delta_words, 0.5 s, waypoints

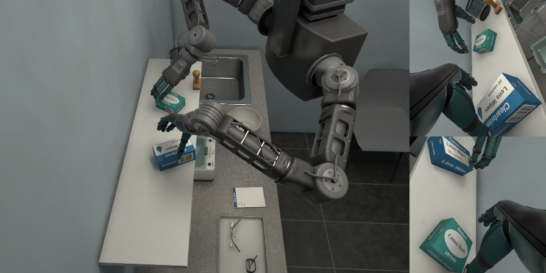R -132 778 871, -40 88 25, -54 0 -84, 96, tips 15 -12 123, 21 106 124, 4 106 125, -13 107 122. L -100 777 623, -43 89 -18, 38 0 -92, 96, tips 15 12 123, 21 -106 124, 4 -106 125, -13 -107 122. Base. Camera 867, 0 77 64, 100 0 0

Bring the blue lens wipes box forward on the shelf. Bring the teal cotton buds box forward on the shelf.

R right 5 down 31 tipaway 0 close 2t500505501i500495501m500495500r500495500 L right 3 down 26 away 2 tipaway 0 close 1t500496501i500505501m500505500r500505500 B500500500
